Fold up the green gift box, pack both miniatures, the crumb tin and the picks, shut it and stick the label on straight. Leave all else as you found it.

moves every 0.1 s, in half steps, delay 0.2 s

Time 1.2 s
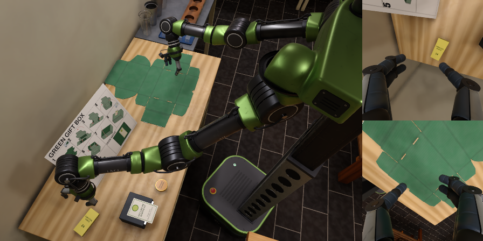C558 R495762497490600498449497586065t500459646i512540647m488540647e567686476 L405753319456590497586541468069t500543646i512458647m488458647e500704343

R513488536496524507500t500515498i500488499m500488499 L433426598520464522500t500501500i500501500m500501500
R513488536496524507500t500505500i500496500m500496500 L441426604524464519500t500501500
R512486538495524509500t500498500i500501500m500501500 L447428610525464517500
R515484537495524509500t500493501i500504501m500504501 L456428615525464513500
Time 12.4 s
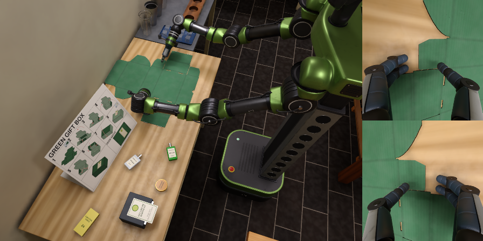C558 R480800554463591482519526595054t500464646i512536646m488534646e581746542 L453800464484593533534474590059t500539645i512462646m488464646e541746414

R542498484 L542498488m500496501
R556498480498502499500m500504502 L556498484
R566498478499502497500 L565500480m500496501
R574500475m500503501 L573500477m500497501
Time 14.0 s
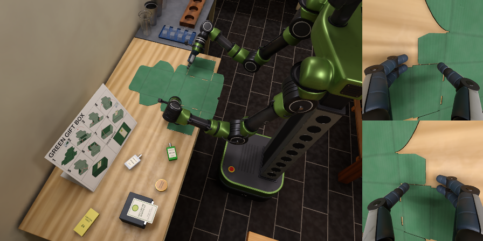C558 R523800541466592482521526594055t500464646i512536646m488536646e617779526 L495800451484593534535474590060t500539645i512462646m488461647e579779405

R557502482497500496500m500501501 L554502483
R544500485 L543502487m500499500
R531500489m500500501 L532502490
hold
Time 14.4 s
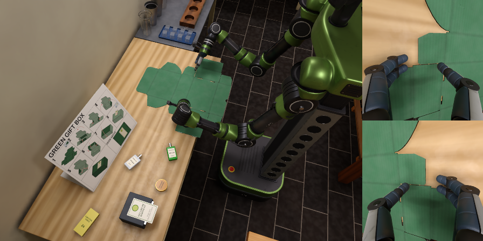C558 R534800538467593482522526594055t500464646i512536646m488536646e626782521 L505800448484593534536473589060t500539645i512462646m488462647e589782404

R511502497
hold
hold
hold
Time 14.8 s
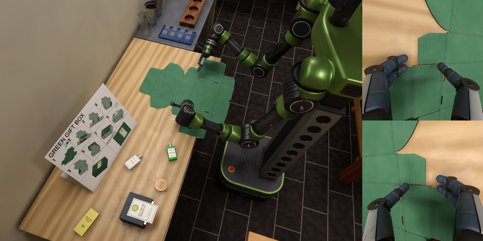C558 R537800536468593481522527594055t500464646i512536646m488536647e628783520 L509800446484593534536473589060t500539645i512462646m488462646e592783403

R504480497m500500501 L504480500
R504456497 L504458500m500500501
R501438498 L503438499
R500434500m500499499 L501434498m500501500
R503452499 L503452499
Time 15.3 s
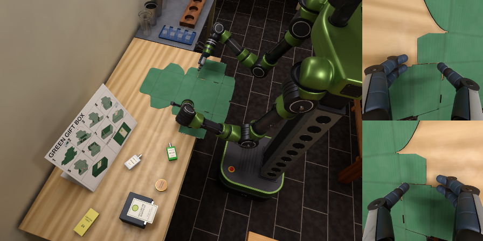C558 R538798536468593481522527594055t500464646i512536646m488536647e627783520 L509798446485593534536473589060t500539645i512462646m488461647e591783403

L501472498
R503490499
L503496499
hold
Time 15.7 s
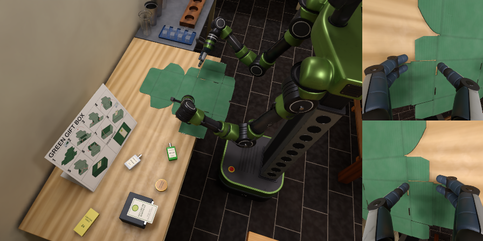C558 R538790536468593481523527594054t500464646i512536646m488535646e625782522 L509790446485593534536473589060t500539645i512462646m488462647e588782404

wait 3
R500500500 L501500498
hold
hold
L500500500
R501498498
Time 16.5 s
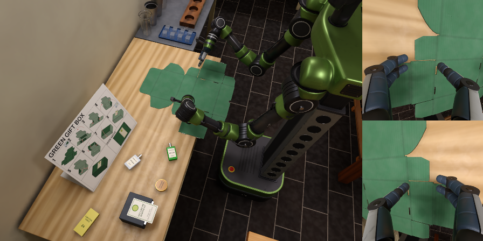C558 R538789536468593481522527594055t500464646i512536646m488535646e624782522 L509789446485593534536473589060t500539645i512462646m488462647e588782403

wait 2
B496500500
B485500500
B469500499
B455500499
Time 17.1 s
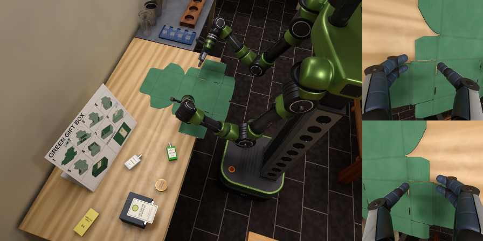C558 R538790536468593481523527594055t500464646i512536646m488535646e625782522 L509790446485593534536473589060t500539645i512462646m488462647e588782403

B447500498
B445500498
B449500498
R492504503 B458500499
